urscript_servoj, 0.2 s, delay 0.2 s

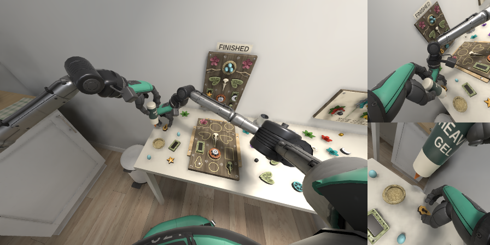R joints 57 24 -57 78 70 -63 -26, 552 -18 37, -1 0 -100, 42 91 0, 34, tips 15 22 125, 23 71 126, 6 71 125, -10 40 66, -21 39 59. L joints 64 42 -54 116 61 -67 20, 484 23 205, 12 -13 -98, -69 70 -18, 28, tips 15 -25 124, 24 -68 125, 6 -68 125, -10 -43 56, -22 -42 51. Torso joints 301. Base. Head -12 42. Camera 111 -17 498, 68 -15 -72, -21 -98 1
servoj([1.0007, 0.4237, -0.9885, 1.3604, 1.2244, -1.1025, -0.4546]) # right
rq_move(166) # right
set_thumb([0.015, 0.022, 0.125]) # right
set_index([0.023, 0.071, 0.126]) # right
set_middle([0.006, 0.071, 0.125]) # right
set_ring([-0.010, 0.040, 0.066]) # right
set_little([-0.021, 0.039, 0.059]) # right
servoj([1.1211, 0.7274, -0.9497, 2.0287, 1.0560, -1.1725, 0.3450]) # left
rq_move(181) # left
set_thumb([0.015, -0.025, 0.124]) # left
set_index([0.024, -0.068, 0.125]) # left
set_middle([0.006, -0.068, 0.125]) # left
set_ring([-0.010, -0.043, 0.056]) # left
set_little([-0.022, -0.042, 0.051]) # left
set_torso([0.301])
set_base([0.000, 0.000, 0.0000])
set_head([-0.2097, 0.7356])

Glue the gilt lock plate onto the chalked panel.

servoj([0.9953, 0.4197, -0.9915, 1.3549, 1.2160, -1.0923, -0.4485]) # right
rq_move(165) # right
set_middle([0.006, 0.072, 0.125]) # right
servoj([1.1224, 0.7265, -0.9491, 2.0278, 1.0570, -1.1734, 0.3446]) # left
rq_move(221) # left
set_thumb([0.015, -0.034, 0.122]) # left
set_index([0.023, -0.065, 0.125]) # left
set_middle([0.006, -0.064, 0.124]) # left
set_ring([-0.010, -0.043, 0.055]) # left
set_little([-0.021, -0.041, 0.052]) # left
set_base([0.000, 0.000, 0.0001])
set_head([-0.2096, 0.7338])
